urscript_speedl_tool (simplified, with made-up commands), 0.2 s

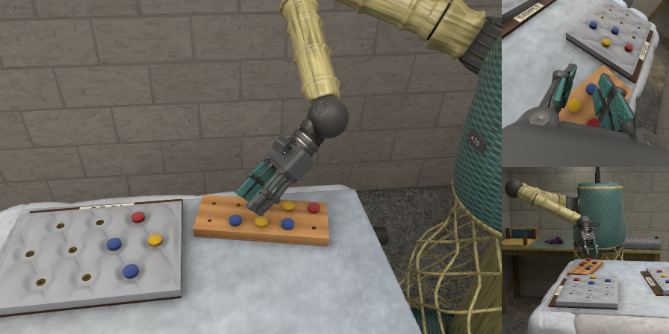R 4 572 660, -67 65 -36, -46 1 89, 40. Camera 681, 0 60 80, 100 0 0

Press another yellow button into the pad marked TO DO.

speedl(in_tool([-0.056, -0.015, -0.025, 0.02, -0.03, -0.04]), a=5)
rq_move(163)
